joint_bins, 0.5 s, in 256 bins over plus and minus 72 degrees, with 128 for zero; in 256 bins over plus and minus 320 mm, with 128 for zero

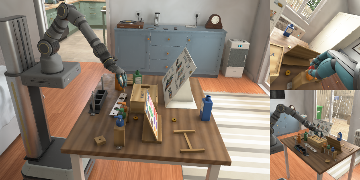R joints 3 31 -24 101 40 1 -20, 575 -227 202, 22 -9 -97, 78 -58 23, 8, tips 13 28 104, 20 49 106, 5 48 105. Torso joints 576. Base. Camera 801 -1245 692, -14 88 -44, 99 16 1

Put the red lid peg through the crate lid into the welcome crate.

80 140 99 118 127 146 140 0 128 128 128 128 128 128 128 128 128 128 128 128 128
